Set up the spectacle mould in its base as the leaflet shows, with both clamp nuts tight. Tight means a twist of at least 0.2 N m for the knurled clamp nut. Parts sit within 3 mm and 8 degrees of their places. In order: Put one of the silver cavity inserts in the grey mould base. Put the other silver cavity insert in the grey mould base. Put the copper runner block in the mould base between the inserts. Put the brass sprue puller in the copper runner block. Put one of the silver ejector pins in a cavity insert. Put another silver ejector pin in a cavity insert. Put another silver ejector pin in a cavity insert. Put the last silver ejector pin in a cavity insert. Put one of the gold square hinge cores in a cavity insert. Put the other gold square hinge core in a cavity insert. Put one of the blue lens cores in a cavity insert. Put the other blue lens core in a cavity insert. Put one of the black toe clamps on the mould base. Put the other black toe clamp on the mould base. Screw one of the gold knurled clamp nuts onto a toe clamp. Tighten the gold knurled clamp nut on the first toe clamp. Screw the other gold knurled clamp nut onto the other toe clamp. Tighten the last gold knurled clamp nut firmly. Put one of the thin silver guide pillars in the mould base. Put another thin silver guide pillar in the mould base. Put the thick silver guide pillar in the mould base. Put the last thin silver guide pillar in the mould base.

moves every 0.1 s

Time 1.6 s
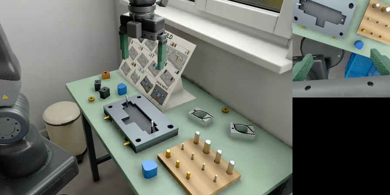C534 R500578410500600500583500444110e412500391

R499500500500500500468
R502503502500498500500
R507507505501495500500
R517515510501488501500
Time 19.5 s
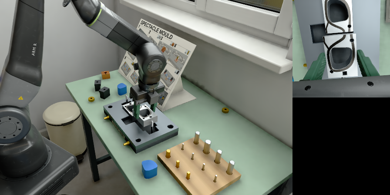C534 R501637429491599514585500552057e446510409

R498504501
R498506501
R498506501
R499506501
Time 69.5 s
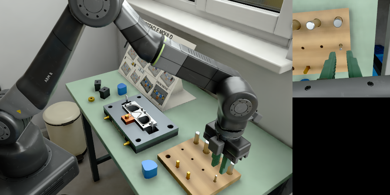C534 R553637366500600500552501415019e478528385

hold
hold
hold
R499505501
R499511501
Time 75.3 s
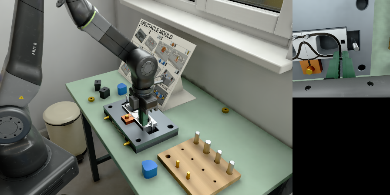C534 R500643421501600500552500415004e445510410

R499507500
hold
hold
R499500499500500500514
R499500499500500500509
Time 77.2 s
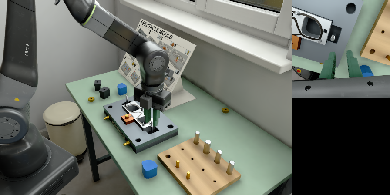C534 R509632408500600501587500450020e444508402

R525497461499456499500
R525498461499456499500
R525497461499457499500
R524498462499458500500
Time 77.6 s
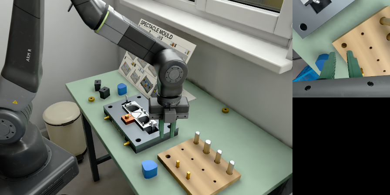C534 R520631391500600501599500512020e451510396

R521505467499463500500
R516514474499471500500
R509518486500483499500
R502518495
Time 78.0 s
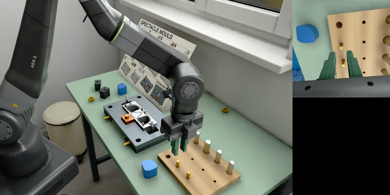C534 R527636380500600500585500552020e460515392

R499511500
hold
hold
hold
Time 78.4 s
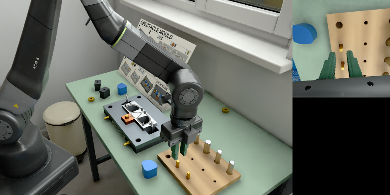C534 R527639380500600500585499552020e461516392

R499504501
R499510501
R499516501
R499519500
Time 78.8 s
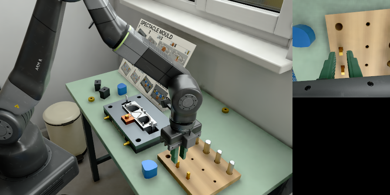C534 R527643380500600500585500552020e464517392

R499515500499500500500
R499508500
R499502500500500500500
R499500500
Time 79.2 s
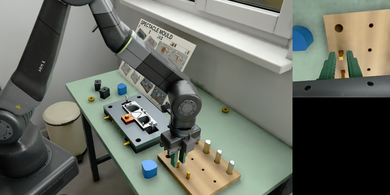C534 R527648380500600500585500552020e467519392

hold
R499499500500500500479
R499499500
hold
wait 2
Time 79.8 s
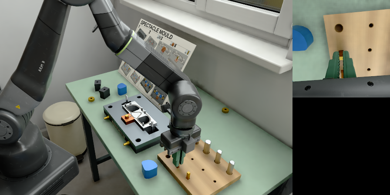C534 R527648380500600500585500552006e467519392

hold
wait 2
R499492500
R499483500
R499471500
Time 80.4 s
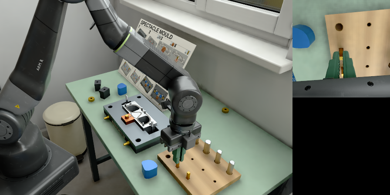C534 R527644380500600500585500552006e465518392

R498463502
R494458510
R489460520
R482474534
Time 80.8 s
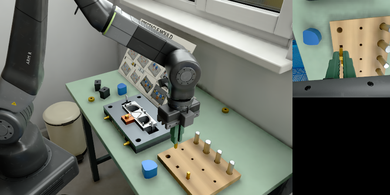C534 R525628384500600500585500552006e453511393

R477490544
R475499549
R474500550
R474500550
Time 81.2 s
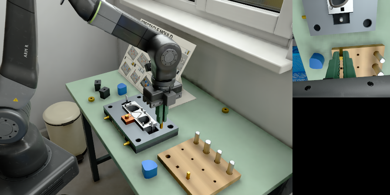C534 R515626404500600499585500552006e444507400

R474501549
R474501549
R474501550
R474500550
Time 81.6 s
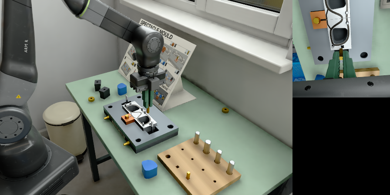C534 R503626428500600499585500552006e437506407

R474500550
R474500549
R475502548
R477510543
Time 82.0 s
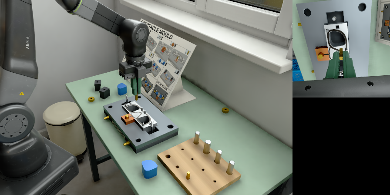C534 R493627446500600499585500552006e433506414

R482517535
R490521520
R496519506
R499511500
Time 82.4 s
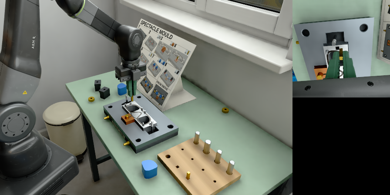C534 R488635456500600499585500552006e435509421

R500503499
hold
hold
R497500498
R494502496499500499500
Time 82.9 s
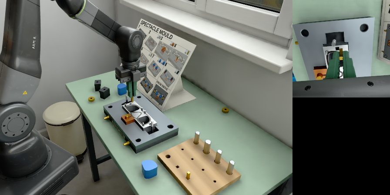C534 R488636455500600500585500552006e435509422

R494503496
R496504498
R498504499
R499504499
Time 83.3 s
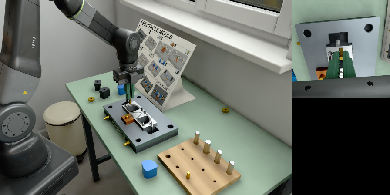C534 R487637455501600499585500552006e435509422

hold
hold
hold
R500506500
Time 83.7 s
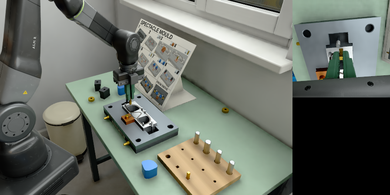C534 R487638454501600499585500552006e435510422

R500512500
R499514499
R499512499
R499507499
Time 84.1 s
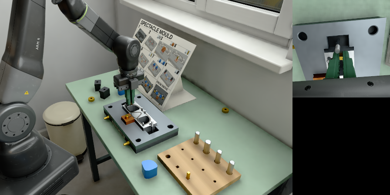C534 R487644454501600499585500552006e438512426

hold
hold
R499500500500500500514
R499500500500500500508
hold
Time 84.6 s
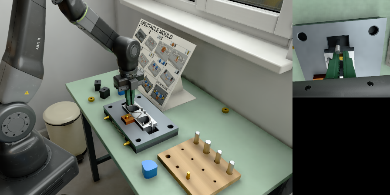C534 R487644454501600499585500552014e438512426

hold
hold
hold
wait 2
R500492499
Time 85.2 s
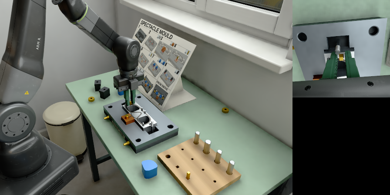C534 R487644454501600499585500552014e438512426

R501483498
R504474492
R508472482500500500507
R516480468
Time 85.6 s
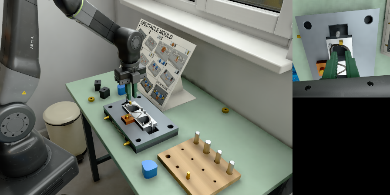C534 R489634449501600499585500552014e434508419

R523491457
R527497451
R527498450
R527498450
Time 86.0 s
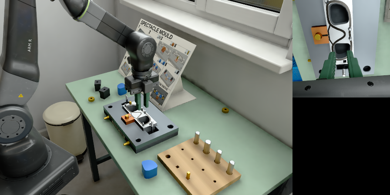C534 R501632429500600499585500552021e438507411

R527498451500500500500
R527498451
R526499450
R526499450
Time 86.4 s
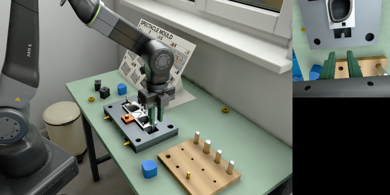C534 R512632408500600500585500552021e445508403

R526498451
R527498451
R527498451
R527498451
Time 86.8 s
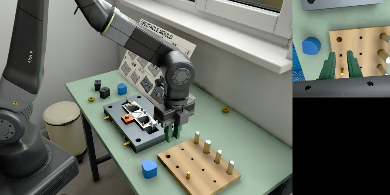C534 R524631387500600500585500553021e453511395

R526499452
R523506457
R518514464
R511519479500500500500
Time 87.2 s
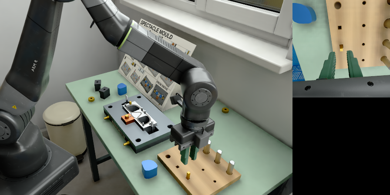C534 R533635370500600500585500552021e463516388

R503518493
R499511500
R499503501
hold
hold
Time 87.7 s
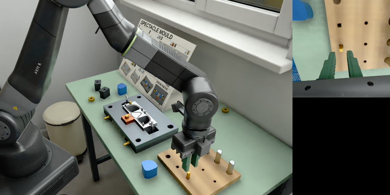C534 R534639369500600500585500552021e466519387

R499504500
R499510500
R499516500
R499518500
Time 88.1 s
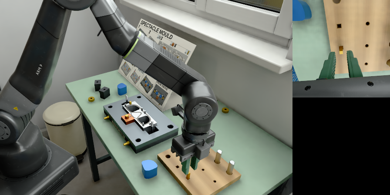C534 R534642369500600500585500552021e469520387

R499514501
R499508501
R499503500
hold
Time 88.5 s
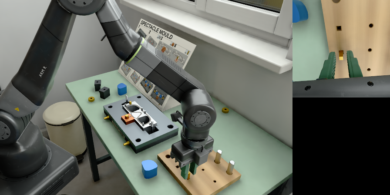C534 R533647369500600500585500552021e471522387

hold
R500499500500500499479
hold
hold
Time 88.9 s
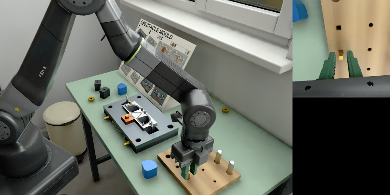C534 R534647369500600500585500552021e471522387

hold
hold
hold
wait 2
R499492501
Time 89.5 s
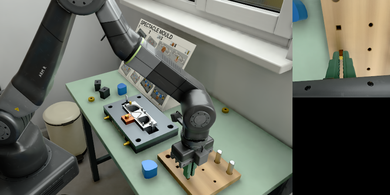C534 R534647369500600500585500552006e471522387

R499484501
R498474502
R496468506
R489471521
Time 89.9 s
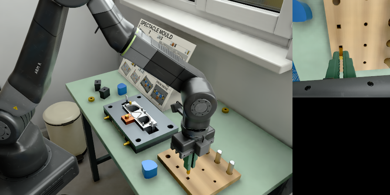C534 R533640370501600500585499552006e465518387

R482479537
R478485546
R477487548
R477488548
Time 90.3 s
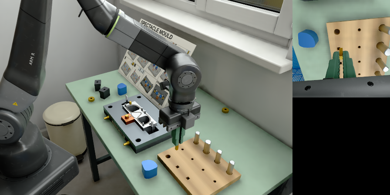C534 R525630388501600500585499552006e454512395

R477488548
R477488547
R477488547
R476488547
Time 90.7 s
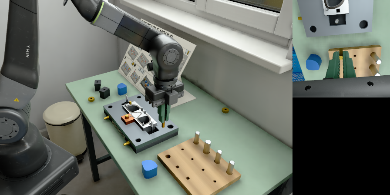C534 R516626408501600500585500552006e444508402

R477492546
R483510535
R490528521
R496531509
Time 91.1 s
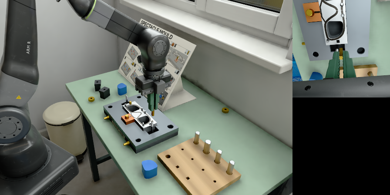C534 R508629423501600500585500552006e442508408

R498522503
R499510500
hold
hold
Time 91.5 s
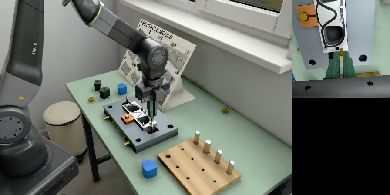C534 R508635424500600500585500552006e445510410

hold
hold
R496501498
R494502496499500500500
R494503496
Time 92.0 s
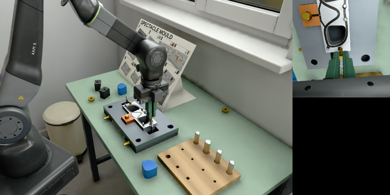C534 R507636423500600499585500552006e445510409

R496504498499500499500
R498504499
R499504500
hold
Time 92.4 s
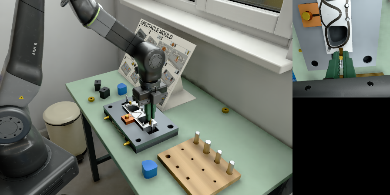C534 R506638423501600499585500552006e446510410

hold
hold
R499506500
R499512500
R499514500
